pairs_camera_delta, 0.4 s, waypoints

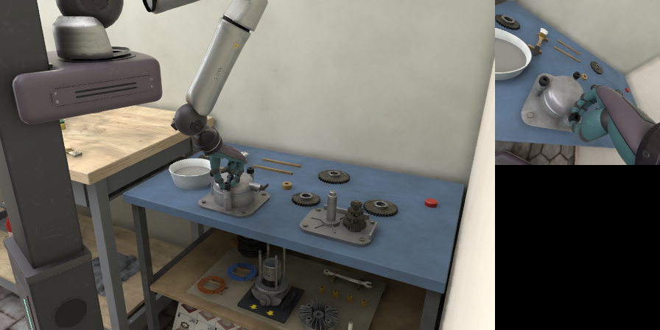R -58 49 1146, 1 92 39, 73 -27 63, 13, tips 14 33 123, 23 61 125, 5 61 124, -10 43 56, -22 41 51. Base. Camera 572, -1 -92 -38

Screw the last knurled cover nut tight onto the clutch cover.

position x=+2 y=-1 z=+1 rotation rx=+0.8 ry=+46.8 rz=+19.4 grip=-13 thumb thumb_x=+4 thumb_y=+26 thumb_z=-11 index index_x=-2 index_y=-15 index_z=-6 middle middle_x=+0 middle_y=-12 middle_z=-5 ring ring_x=+0 ring_y=+0 ring_z=+0 little little_x=+1 little_y=-1 little_z=+1 | base forward=+0 left=+0 turn_left=+0.0
